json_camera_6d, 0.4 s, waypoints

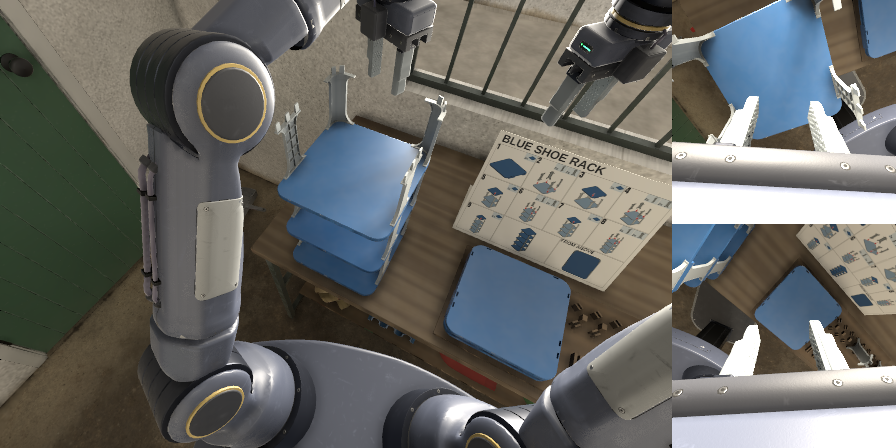R 344 -167 480, -1 52 85, 94 -28 18, 50. L 81 -237 523, 3 53 85, 57 69 -45, 50. Base. Camera 834, 0 -54 -84
{"right": {"position": [0.344, -0.167, 0.480], "rotation": [-0.337, -0.806, 0.486, 0.942, -0.282, 0.184], "gripper": 0.050}, "left": {"position": [0.081, -0.237, 0.523], "rotation": [0.823, -0.496, 0.278, 0.568, 0.689, -0.450], "gripper": 0.050}, "base": [0.000, 0.000, 0.000]}

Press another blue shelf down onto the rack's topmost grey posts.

{"right": {"position": [0.408, -0.153, 0.499], "rotation": [-0.834, -0.482, 0.269, 0.551, -0.699, 0.456], "gripper": 0.050}, "left": {"position": [0.132, -0.215, 0.536], "rotation": [0.996, -0.087, -0.004, 0.071, 0.837, -0.543], "gripper": 0.050}, "base": [0.000, 0.000, 0.001]}
